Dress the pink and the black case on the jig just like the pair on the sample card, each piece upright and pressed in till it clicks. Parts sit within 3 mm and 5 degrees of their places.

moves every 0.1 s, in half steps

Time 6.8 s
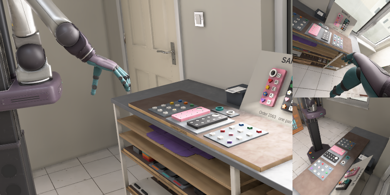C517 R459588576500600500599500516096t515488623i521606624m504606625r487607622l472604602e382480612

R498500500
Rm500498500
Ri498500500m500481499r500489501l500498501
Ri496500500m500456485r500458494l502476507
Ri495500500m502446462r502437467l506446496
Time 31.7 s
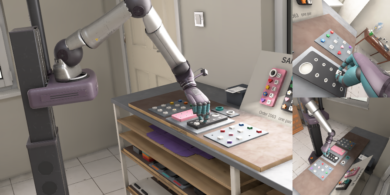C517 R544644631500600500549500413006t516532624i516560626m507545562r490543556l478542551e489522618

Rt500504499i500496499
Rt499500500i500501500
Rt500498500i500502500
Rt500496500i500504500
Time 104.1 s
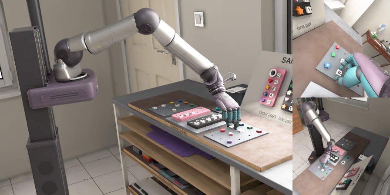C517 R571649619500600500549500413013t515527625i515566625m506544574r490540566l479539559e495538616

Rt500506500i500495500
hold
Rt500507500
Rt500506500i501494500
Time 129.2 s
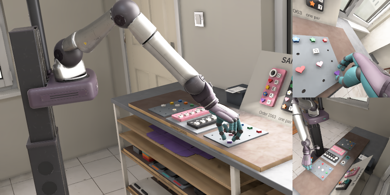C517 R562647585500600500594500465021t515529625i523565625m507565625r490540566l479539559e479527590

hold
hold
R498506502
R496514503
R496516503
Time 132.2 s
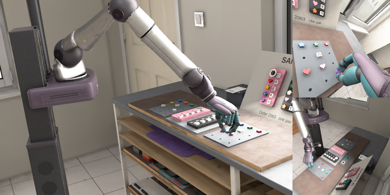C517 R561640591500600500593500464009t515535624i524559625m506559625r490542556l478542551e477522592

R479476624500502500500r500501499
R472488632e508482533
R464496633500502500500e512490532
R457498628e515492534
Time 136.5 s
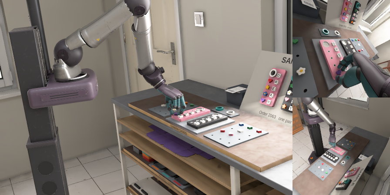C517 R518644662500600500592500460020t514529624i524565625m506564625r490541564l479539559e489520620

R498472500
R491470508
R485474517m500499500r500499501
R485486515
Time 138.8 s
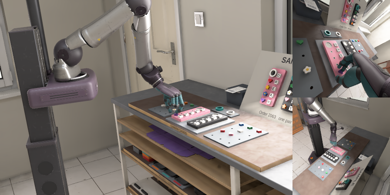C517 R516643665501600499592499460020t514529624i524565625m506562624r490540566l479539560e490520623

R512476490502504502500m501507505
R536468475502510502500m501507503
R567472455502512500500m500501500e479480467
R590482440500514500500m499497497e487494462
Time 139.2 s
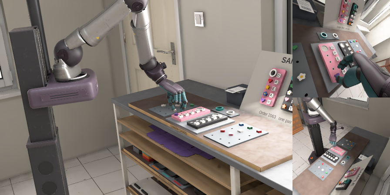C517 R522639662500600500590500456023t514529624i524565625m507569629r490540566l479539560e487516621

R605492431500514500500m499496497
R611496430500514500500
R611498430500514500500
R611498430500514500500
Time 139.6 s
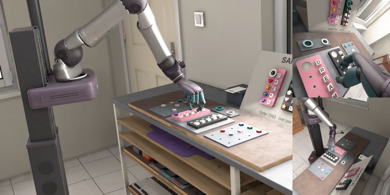C517 R541638650499600500586500449021t514529624i524565625m506566626r490540566l479539560e486518615

R612498428500514498500
R613498430500514498500e516540477
R611498430500514498500
R611500430500514498500
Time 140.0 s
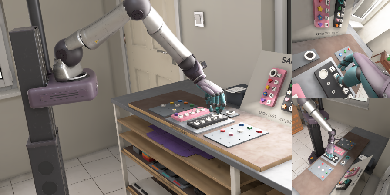C517 R561638638499600500581500441021t514529624i524565625m506565626r490540566l479539560e489524611

R607506431500512498500
R602518436500514498500
R576536451500514498500
R547548469500514498500
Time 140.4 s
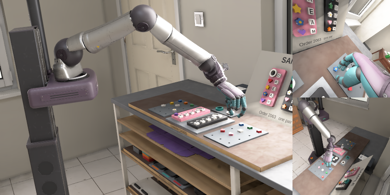C517 R579641627500600500576500435021t514529624i524565625m506565626r490540566l479539560e493536611

R520540486
hold
R500504500
hold
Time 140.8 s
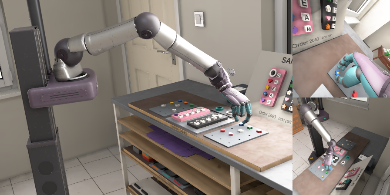C517 R582646625500600500573500432021t514529624i524565625m506565626r490540566l479539560e495541612

hold
hold
hold
R496498503
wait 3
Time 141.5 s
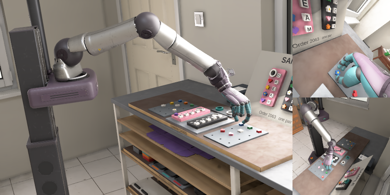C517 R582646626500600500573499432021t514529624i524565625m506565626r490540566l479539560e495541612

R500508498
R502518498
R502520498
R500514498
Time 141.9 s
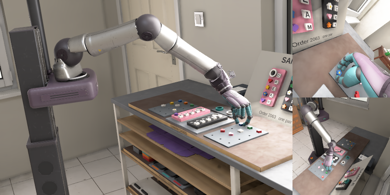C517 R582649625500600500573500432021t514529624i524565625m506565626r490540566l479539560e496543613

R498506498
hold
Rt501505500i500495500m500494500
hold
Rt500505500i500494500m500494500
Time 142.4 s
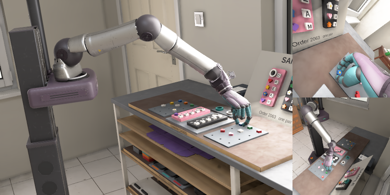C517 R582649625500600500573500432016t515530625i524562626m506561626r490540566l479539560e496543613

Rt500506500i500494500m500494500
R498502498500502500500t500507500i500494500m500499500
Rt500502499i500494500m500500499
Rt501507498i499498499m500496498
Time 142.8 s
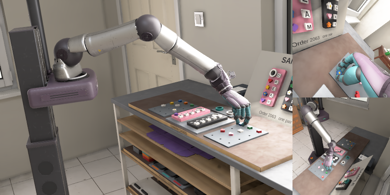C517 R582649625500600500573500432012t515532626i524557627m506560626r490540566l479539560e496543613

R498504498500500500500t501512496i499496498m500493497r500500497l500500498
Rl501500497
Ri499496498r500500497
Rr500500497l501501497
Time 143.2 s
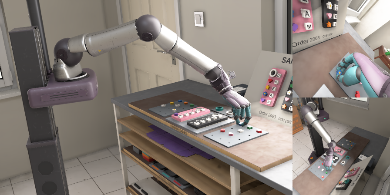C517 R582649625500600500573500432010t515532625i524557626m506559626r490540564l479539557e496543612

Rr500500497
hold
Rr500500497l500500498
R498498498
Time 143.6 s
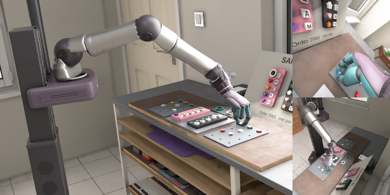C517 R582649625500600500573500432010t515532625i524557625m506559626r491540559l479540554e496543612

R498490498
R492470502r499501498l500501498
R483446509
R460438526
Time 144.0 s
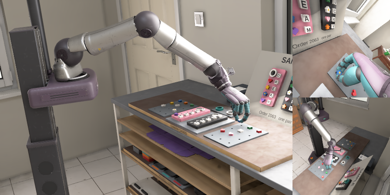C517 R581644626500600500573500432010t515533625i524557625m506559626r490541557l479541552e495540612

R430448548500502500500i499495498r500501499l500501499
R403468565
R388484576
R385494579r500502499
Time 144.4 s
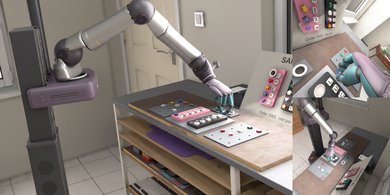C517 R565638637501600500572500431010t515533625i524557625m506559626r490541556l478542551e491528614

R383498579500502502500e489462527
R383500579e491470528
R383500579500502500500e494476534
R382500577500502500500
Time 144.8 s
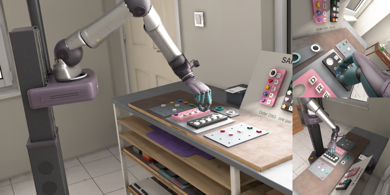C517 R544638651501600500572499430010t515533625i524557625m506559626r490543556l478542551e489521619

R382500577
R395506569500502502500
R413514557
R441522542500502502500
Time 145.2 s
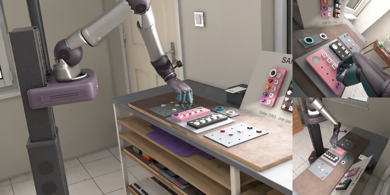C517 R527640663500600500571500429010t515533625i524557625m506559626r490543556l478542551e489519627

R468524524
R488518510
R496510503
hold
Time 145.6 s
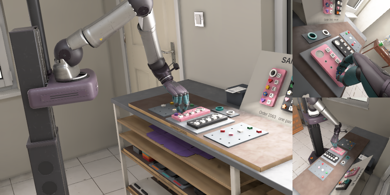C517 R525643665500600500570500429010t515533625i524557625m506559626r490543556l478542551e491521630

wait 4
R500498498
hold
R499498496
hold
hold
hold
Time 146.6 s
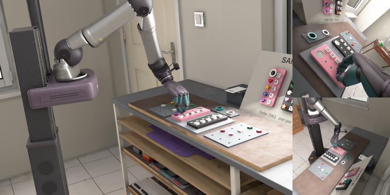C517 R525643665500600500571500429010t515533625i524557625m506559626r490543556l478542551e491522630

R498502500
R498504502
R499508504
R500508502
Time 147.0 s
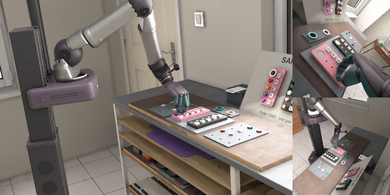C517 R525644665500600500571500429010t515533625i524557625m506559626r490543556l478542551e492522630

R498506500
hold
R498500498
hold
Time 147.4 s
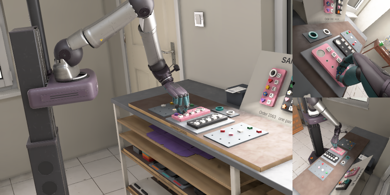C517 R525645665500600500571500429010t515533625i524557625m506559626r490543556l478542551e492523631

Rt502511497
Rt502509498i499497499m500496499
Rt500503500i500499500m500499500
Rt499499500i500501500m500501500
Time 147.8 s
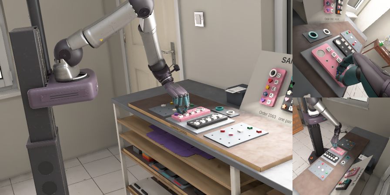C517 R525645665500600500571500429011t515532625i524558626m506559626r490543556l478542551e492523631

Rt500497500i500503500m500503500
Rt500495500i500505500m500505500
Rt500495499i500506500m500506499r500498504l501498502
Rt500499499m500507500r500499504l500499503
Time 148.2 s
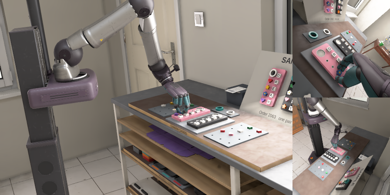C517 R525645666500600500571500429021t515527625i524564625m506562624r490541558l479541552e492523631

Rr500498507l500498506
Rl500499504
Rt500501500m500505501r500500504l500500502
Rm500505501r500500502l500500502
Rm500506502r500500502
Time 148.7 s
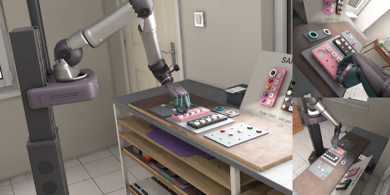C517 R525645666500600500571500429021t515528624i524565625m506564624r490540564l478540558e492523631

R499496496
R499484496r500500501l501500501
R500472498
R496470509m500504502
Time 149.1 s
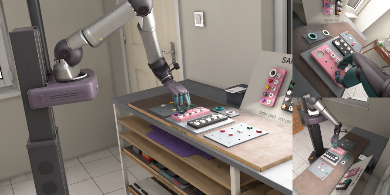C517 R525643665500600500570500429023t515529624i524565625m506568626r490540566l479540559e491521630

R492476520m500498500
R492486520m500496499
Rm500496499e502502502
hold
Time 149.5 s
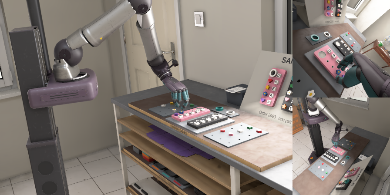C517 R524639668500600500571500429022t515528624i524565625m506566625r490540566l479540559e490520631

hold
R500498498
hold
R499504504
R498510509
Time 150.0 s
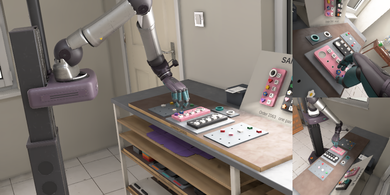C517 R524640669500600500571500429021t515529624i524565625m506565625r490540566l479540559e491520631

R496514509
R497514505
R498514500
R498516498
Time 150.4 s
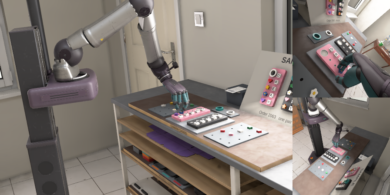C517 R524642670500600500570500429021t515529624i524565625m506565625r490540566l479540559e492522633

R498518498
R498520498
R496520501
hold
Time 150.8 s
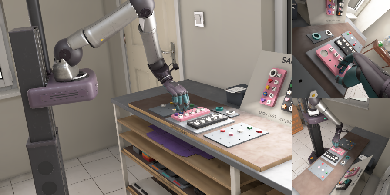C517 R525644669501600499570499429020t515529624i524565625m506562622r490540566l479540559e493524633

Rm500504504
Rm501505505
Rm501506505
R493510503m501507506
R493500503
R493488505m501508506
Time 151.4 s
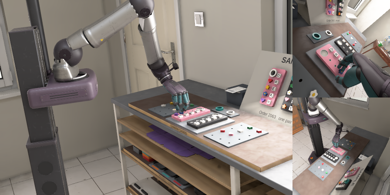C517 R524643670500600499571499429020t515529624i524565625m506563625r490540566l479540559e493523634

R494478520502498502500m501508506
R493470538502498500500
R489472569m500501500
R483480593m499496497e508514553
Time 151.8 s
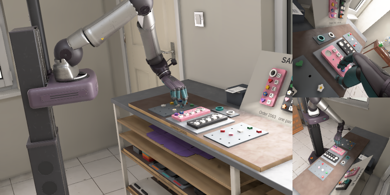C517 R523639678500600500571500430023t515529624i524565625m507569629r490540566l479540559e492521636

R481490612500498500500m499495496
R479498616
R480498618500496500500
R480502618
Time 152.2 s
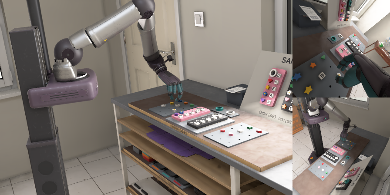C517 R520638698500600500572500431021t515529624i524565625m506565625r490540566l479540559e493526649

R481508616
R481522605
R486538578502498500500
R491546547
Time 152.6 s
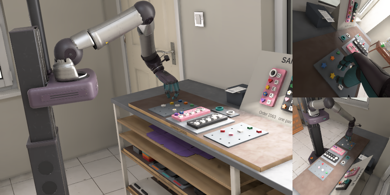C517 R517643716500600500573500431021t515529624i524565625m506565625r490540566l479540559e493533664

R495536517
R499518504
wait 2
R498498498
R498500498
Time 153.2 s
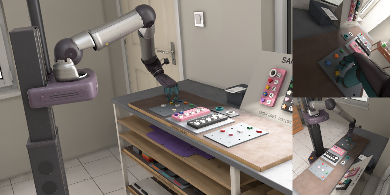C517 R517647717500600500573500432021t515529624i524565625m506565625r490540566l479540559e493537667

R498508498500498500500
R496516501
R498518500
R498512500
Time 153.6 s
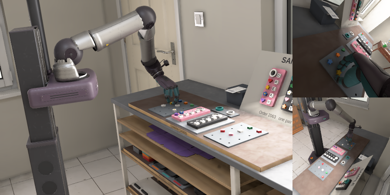C517 R516649718500600500574500432021t515529624i524565625m506565625r490540566l479540559e493539668

hold
R497502496
Rt500504500i500495500m500495500
hold
Rt500505500i500494500m500495500
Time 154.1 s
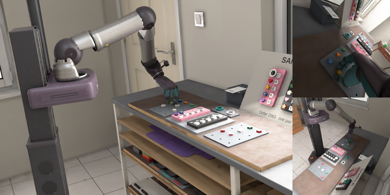C517 R516649718500600500574500432016t515531624i524562626m506561625r490540566l479540559e493539668

Rt500505500i499494500m500495500
Rt500505500i499494500m500495500
Rt500500499m500500499
Rt501506498i499497498m500498498
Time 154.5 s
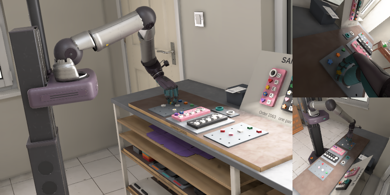C517 R517649718500600500574500432012t515532625i524558627m506559626r490540566l479540559e493539668

Rt501511497i499495498m500496498r500500497l500500498
hold
Ri499495498r500500497l501500497
Rr500500497
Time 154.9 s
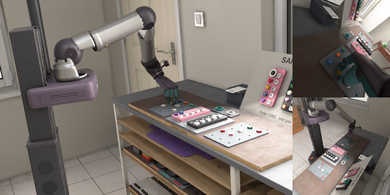C517 R517649718500600500574500432010t515533624i524558626m506559625r490540563l479540557e493539668

Rl501500498
Rr500500497l500500498
hold
R498500498m500495498r500500497l500500498
R498492498
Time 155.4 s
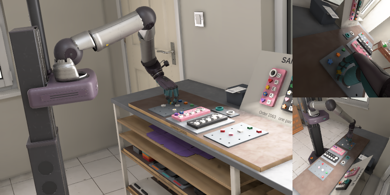C517 R516649718500600500574500432010t515533624i524558626m506559625r491540559l479540553e493539668

R497482496
R500462490r499501499l500501499
R504446477500502500500
R513442449
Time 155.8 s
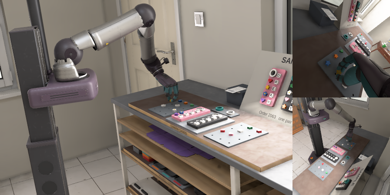C517 R517644716500600500573500432010t515533625i524558626m507559625r490541557l479541552e493535666

R521452419500502500500m499495498r500501499l500501499e503454428
R528472391500502500500e506460413
R530488380500502500500
R532496378500502500500r500502499
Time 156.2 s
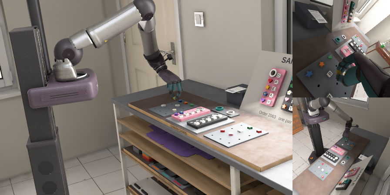C517 R521638700500600500573500431010t515533625i524558626m506559625r490542556l478542551e494528652

R532498378500504500500
R532498378
R530502382
R524510400500502500500
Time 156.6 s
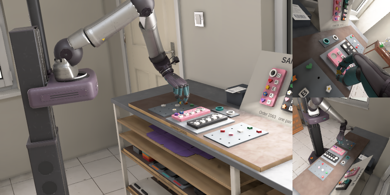C517 R527639679500600500571500430010t515533625i524558625m506558625r490543556l478542551e492522638

R518518423e499504453
R512522455
R508522478
hold
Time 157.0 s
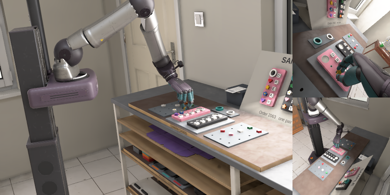C517 R530642669500600500571500430010t515533625i524558625m506558625r490543556l478542551e493523632

R502506498
hold
hold
hold
R500502498
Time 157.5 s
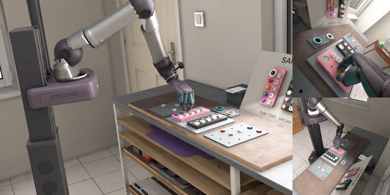C517 R531643669500600500571500430010t515533625i524558625m506558625r490543556l478542551e493524632

R502504498
R502508498
R500508498
hold
